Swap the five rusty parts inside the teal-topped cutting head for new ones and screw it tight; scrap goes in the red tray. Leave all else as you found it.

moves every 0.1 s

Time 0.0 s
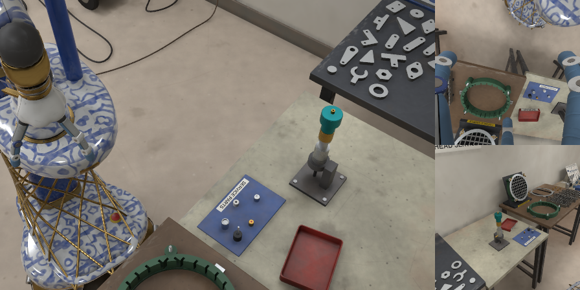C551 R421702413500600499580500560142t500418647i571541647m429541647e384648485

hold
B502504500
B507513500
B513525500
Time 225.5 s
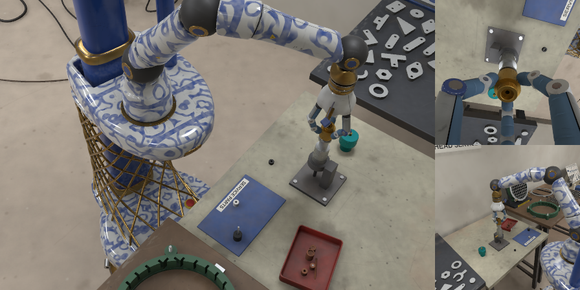C551 R574745462500600500444501583029t500477646i520511646m480511645e495666472

hold
R500503500
Rm519490491
hold
hold
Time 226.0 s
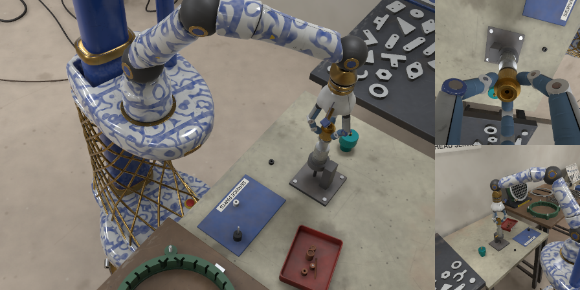C551 R574745462500600500444500583029t500477646i520511646m481511645e495666471

R500501500
R500499500
R500498500
R500497500
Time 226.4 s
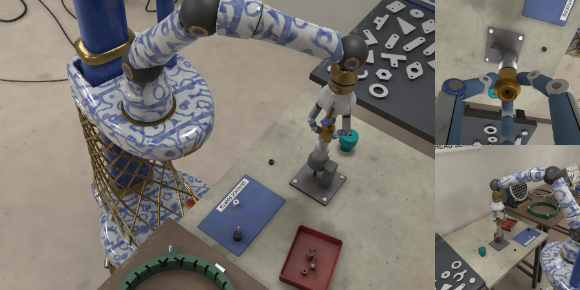C551 R574745462500600500444500583029t500477646i520511646m480511646e495666471

hold
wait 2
R500499501
R501499502
R501501501
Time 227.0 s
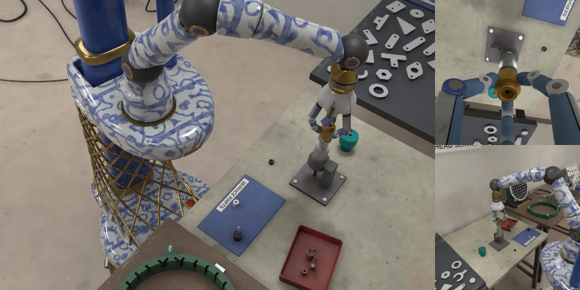C551 R575745462500600500444500583029t500477646i520511646m480511646e495666472

R500503500
R499503500
R500503500
R500501500
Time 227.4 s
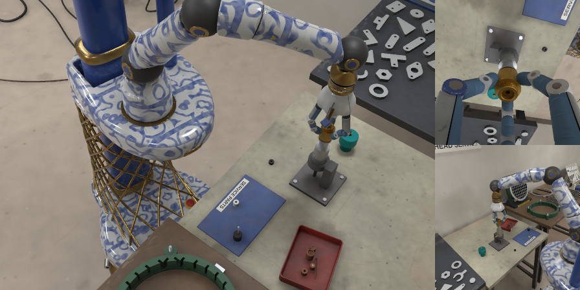C551 R575746462500600500444500583029t500478646i520512646m480512646e495666471

Ri480485488m520488489
hold
hold
R500500500500523500500t500518492i478485487m522487488
R500500500500546500500t500519491m522487487
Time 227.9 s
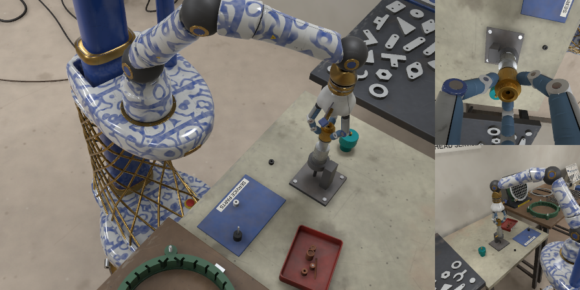C551 R575746462500600499456501590029t500478646i520511646m480512646e495666472

R500500500501554501500i477485486
R500500500501555501500
R500500500500556500500
R500500500499556500500
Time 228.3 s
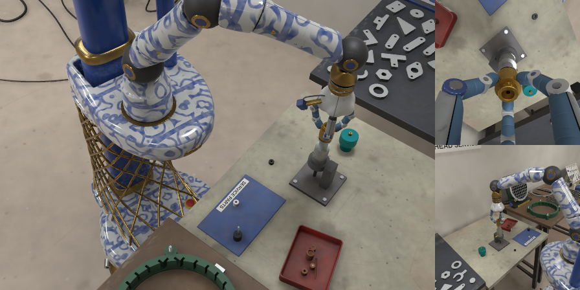C551 R574746462500600500537500593029t500478646i520511646m481512646e497665477

R500501500500555501500
R501501499500555501500
R501500499500555500500
R500501500500555500500
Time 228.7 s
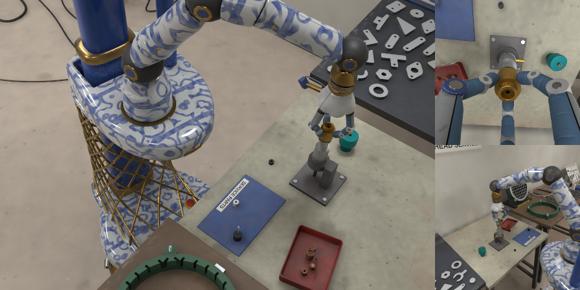C551 R574746462500600500594500535029t500478646i521510646m481512645e498664481

R500501500500555500500i476486486m520486488
R501501499500555501500
R501501499500555501500
R501501499499555500500
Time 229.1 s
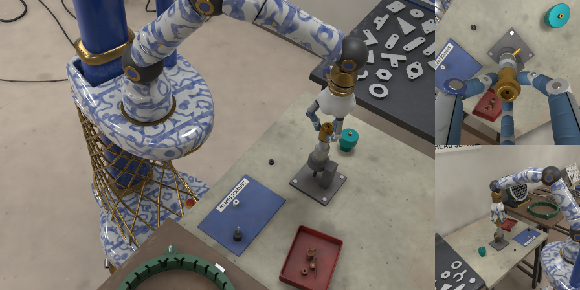C551 R575746462500600500589501454029t500477646i520511646m481511645e500663485

R500501499499556500500
R500501499500556500500
R500501499500555501500
R500501499499555501500
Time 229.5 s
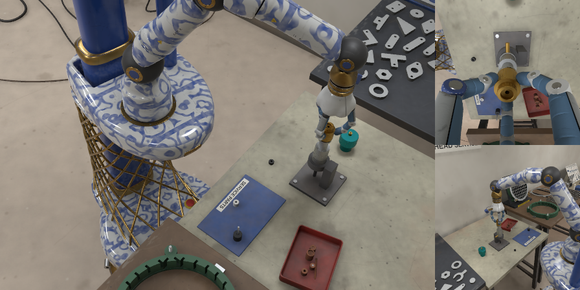C551 R574746463500600500535500406029t500477646i520511646m480511645e501663489

R501501499499555501500
R500501499500555500500i478487488
R500501499499555500500
R500501499499555501500
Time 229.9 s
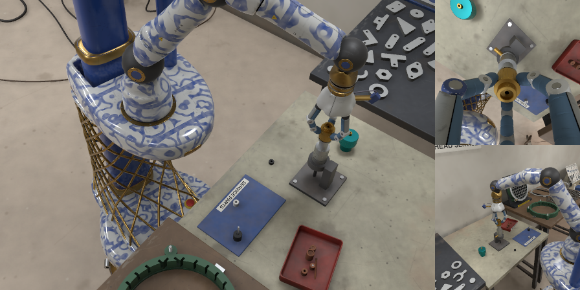C551 R575746463500600500445500416029t500477646i519511646m480510646e502663493

R500501499500556501500
R500501499500552501500
R500501499499532501500
R500501499499511500500
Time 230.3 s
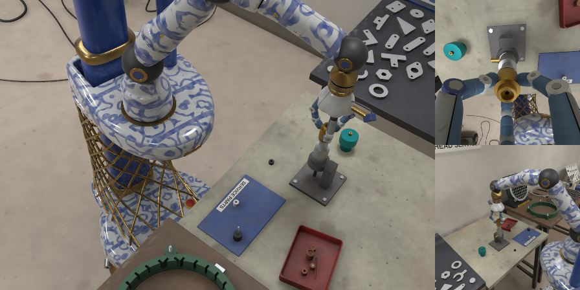C551 R575746463500600500404500471029t500478646i519511646m479511646e504664496

R500501499500501500500i479485488m523488487
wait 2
R500502499t500515494i484488492m518490491
R500502500t500505498i494496498m506497498
Rt500499500i501500500m499500500
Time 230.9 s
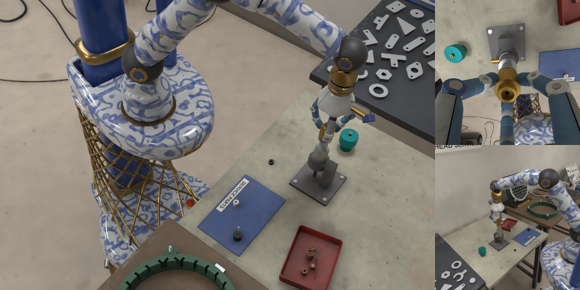C551 R575746463500600500404500473030t500477646i519512646m479511646e503664496

R500502501500498500500t500499500i501500500m499501500
R499502501500496500500t500498500i501501500m499501500
R499501500500492500500t500498500i501501500m499501500
R500500500500474500500t500494500i505503500m495503500
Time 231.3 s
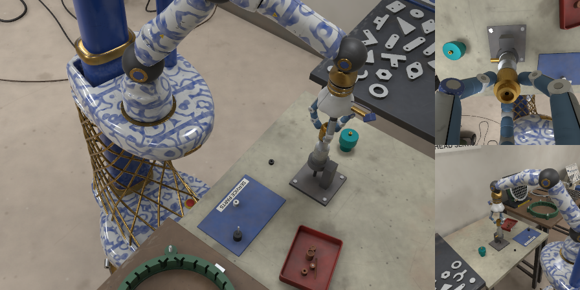C551 R574747463500600500407500462035t500474646i521513646m477512646e503664496

R500500501500455500500t500493500i506503500
R500500500500447500500t500495500
R500500500501445500500m498502500
R500499500501445500500
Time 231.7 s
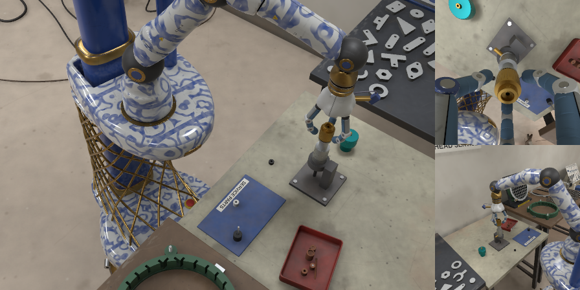C551 R575747463500600500463500407046t500468646i527516647m473515646e502663493

R500499500500445499500
R500499500500446499500
R499500500501446500500
R500500500501445500500
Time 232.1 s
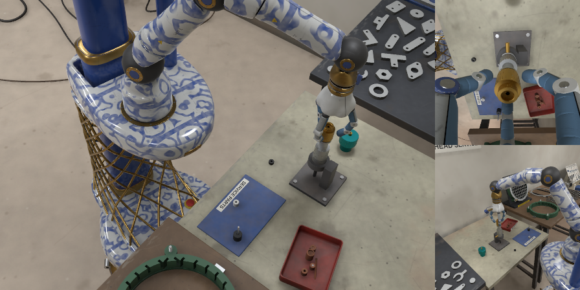C551 R574747463500600500543500410047t500468646i527516647m472516646e500663489

R500500500501445499500
R500500500500446499500
R500499500500446499500
R500499500500445500500
